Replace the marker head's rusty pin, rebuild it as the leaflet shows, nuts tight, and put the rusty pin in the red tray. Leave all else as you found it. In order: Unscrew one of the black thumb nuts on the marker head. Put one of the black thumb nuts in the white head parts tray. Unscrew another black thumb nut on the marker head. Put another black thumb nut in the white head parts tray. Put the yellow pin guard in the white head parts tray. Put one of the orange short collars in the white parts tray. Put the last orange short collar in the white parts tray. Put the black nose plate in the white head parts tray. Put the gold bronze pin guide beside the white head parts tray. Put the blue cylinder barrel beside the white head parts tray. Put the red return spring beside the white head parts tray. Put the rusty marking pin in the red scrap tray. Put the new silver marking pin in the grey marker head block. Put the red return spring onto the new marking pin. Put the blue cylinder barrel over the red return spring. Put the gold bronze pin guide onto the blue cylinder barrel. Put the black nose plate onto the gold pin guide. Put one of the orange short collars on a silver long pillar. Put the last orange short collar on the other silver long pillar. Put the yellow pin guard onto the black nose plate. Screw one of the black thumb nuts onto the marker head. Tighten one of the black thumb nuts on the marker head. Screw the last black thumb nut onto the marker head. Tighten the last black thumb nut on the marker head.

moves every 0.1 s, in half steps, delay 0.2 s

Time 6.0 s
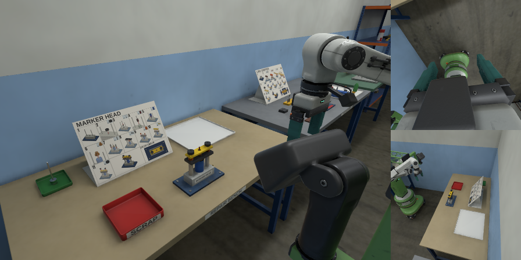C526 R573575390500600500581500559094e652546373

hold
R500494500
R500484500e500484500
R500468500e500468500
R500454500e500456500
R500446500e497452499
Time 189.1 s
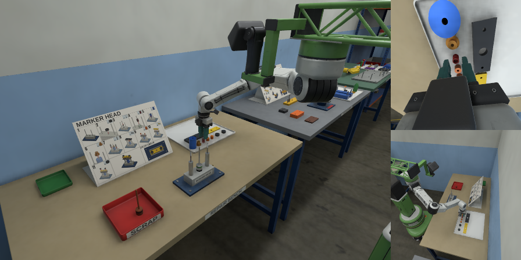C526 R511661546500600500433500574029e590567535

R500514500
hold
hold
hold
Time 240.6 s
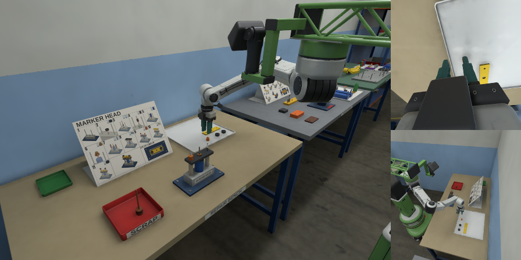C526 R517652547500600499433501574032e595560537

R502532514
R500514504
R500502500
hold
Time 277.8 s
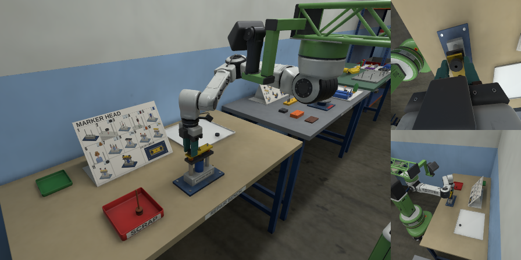C526 R494628454500600500416500554037e547551520

R500498500500384500500
R500500500500384500500e500490500
R500500500500384500500
R502500499500384500500e499486498
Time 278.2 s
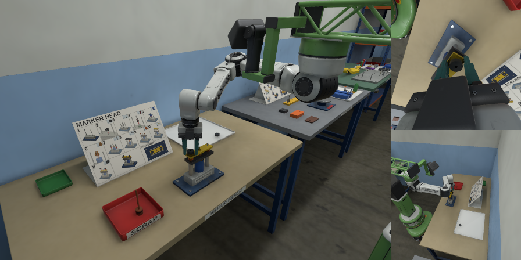C526 R494627454500600500401500483037e547548519

R500498500500384500500
R500498500500384500500e500488500
R500498500500384500500
R500500500500386500500e500488500
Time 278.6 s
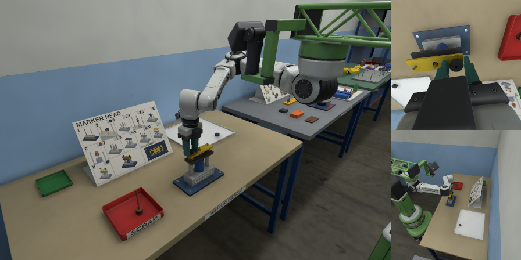C526 R494627454500600500456500410037e546546519

R500500500500386500500
R500498500500384500500e499486498
R502498499500384500500
R500500500500392500500e499490498
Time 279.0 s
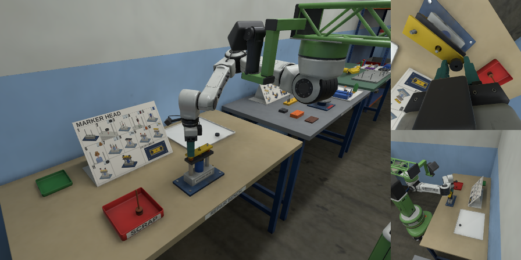C526 R494627454500600500538500408037e546544518

R500500500500430500500
hold
hold
R500500500500500500500
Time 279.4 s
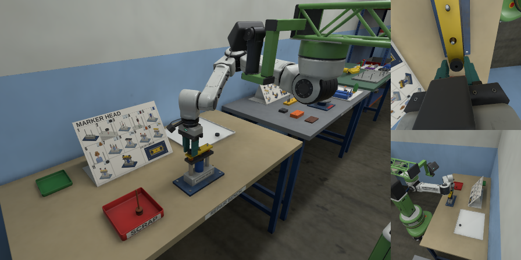C526 R494627454500600500572500431037e546542518

hold
hold
R502500499500500500463
hold
hold
R500498500
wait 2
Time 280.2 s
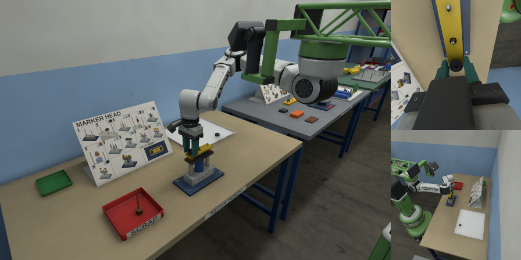C526 R494628454500600500572500431028e546542518

R500498500500526500500
R500498500500570500500e501506502
R500498500500604500500e501506502
R500498500500614500500
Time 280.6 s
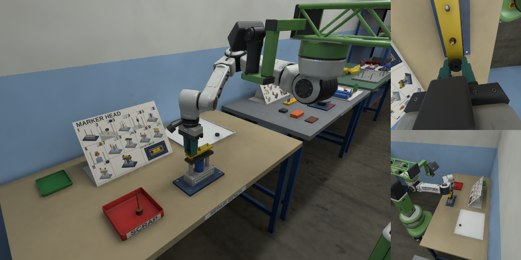C526 R494628454500600500562500422027e546543518

R500498500500616500500e504506505
R500498500500616500500
R500498500500616500500e504506505
R500498500500616500500
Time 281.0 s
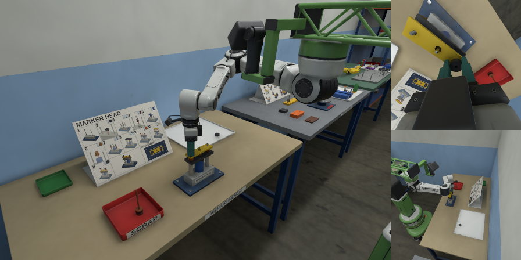C526 R494628454500600500485500401027e546545519

R500498500500616500500
R500498500500616500500e500510500
R500498500500616500500
R500498500500616500500e500506500
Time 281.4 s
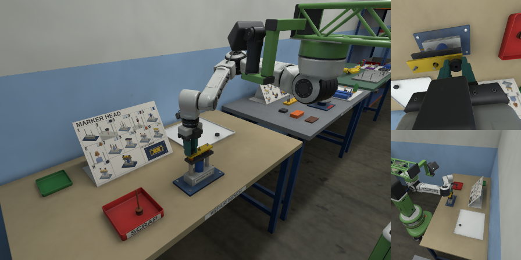C526 R494628454500600500416500446027e547548519

R500498500500616500500
R500498500500616500500
R500498500500616500500e503512503
R500498500500616500500
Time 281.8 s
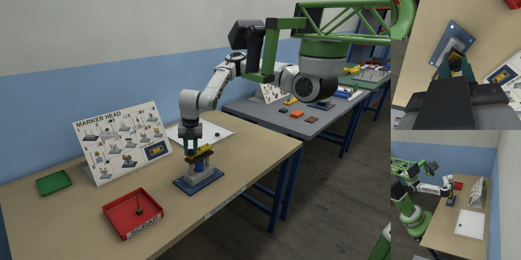C526 R494628454500600500404500527027e547550520

R500498500500616500500e501512502
R500498500500616500500
R500498500500616500500e500510500
R500498500500616500500
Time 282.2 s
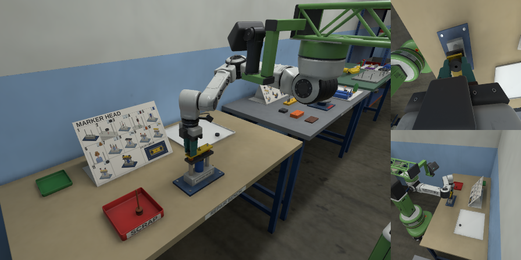C526 R494628454500600500456500590027e548553520

R500498500500614500500e499514498
R500498500500616500500
R500498500500616500500e499512498
R500498500500616500500
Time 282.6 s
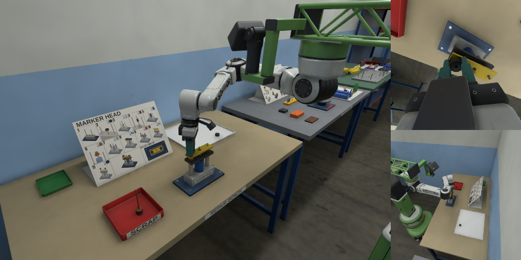C526 R494628454500600500548500588027e548557520

R500498500500616500500e503516501
R500498500500616500500
R500498500500590500500e503512501
R500498500500546500500
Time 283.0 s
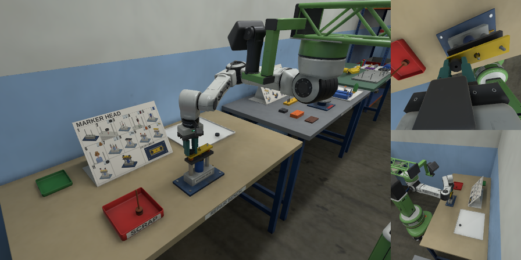C526 R494628454500600500594500533027e549560520

hold
hold
hold
R500498500500500500510
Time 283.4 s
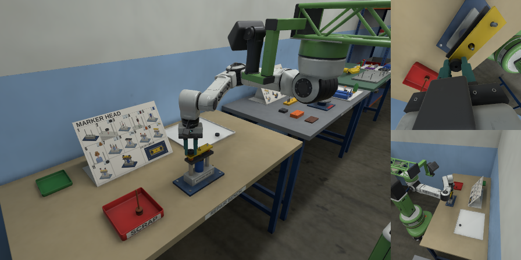C526 R494628454500600500600500503027e549561520

hold
hold
hold
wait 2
R502500499500474500500
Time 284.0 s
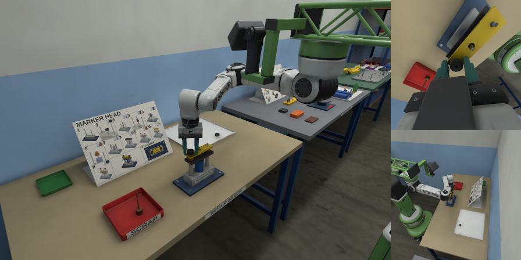C526 R494628454500600500600500503037e549561520

R502500499500430500500e497488499
R500500500500398500500
R499500498499386498500e495480498
R500498500500384500500
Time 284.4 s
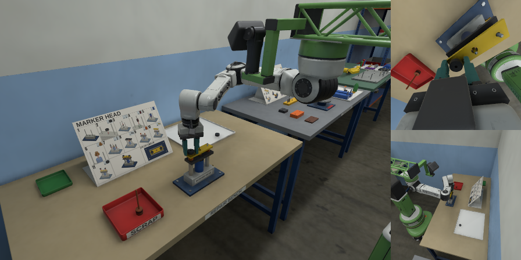C526 R494628454500600500590500544037e548559520

R500498500500384500500e497482499
R502500499500384500500
R500500500500384500500e497480499
R500500500500384500500
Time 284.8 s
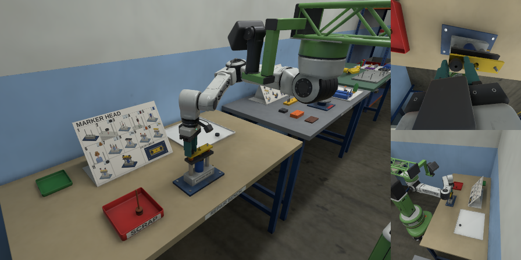C526 R494628454500600500516500599037e548555520

R500498500500384500500
R500498500500384500500e496480495
R500498500500384500500
R499500498500384500500
